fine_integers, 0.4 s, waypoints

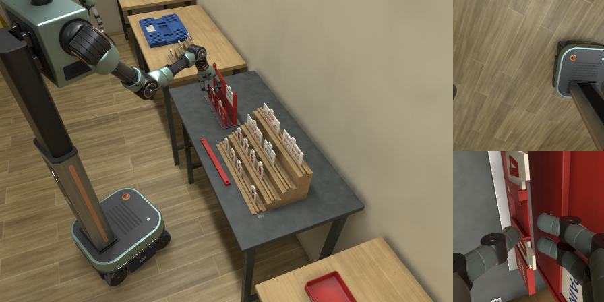R 641 -191 964, 30 -13 -95, 85 -41 33, 14, tips 0 -16 145, 12 15 146, -12 15 147. L 418 478 1179, 0 0 -100, 0 -100 0, 126, tips 0 75 145, 12 -74 147, -12 -74 147. Base. Camera -338 -1253 1983, 50 50 -71, 70 -71 0
64066,-19092,96392,24167,15183,2694,1392,0,-1595,14514,1151,1532,14626,-1151,1482,14694,41758,47838,117934,31388,-1,-49,12610,0,7514,14545,1151,-7409,14653,-1152,-7409,14653,0,0,0

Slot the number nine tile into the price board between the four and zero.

56812,-32463,97801,24625,15525,2153,1438,0,-1626,14588,1152,1543,14621,-1152,1472,14699,41748,47769,117973,31403,-2,-43,12610,0,7515,14544,1152,-7410,14652,-1151,-7410,14652,-6,-11,0
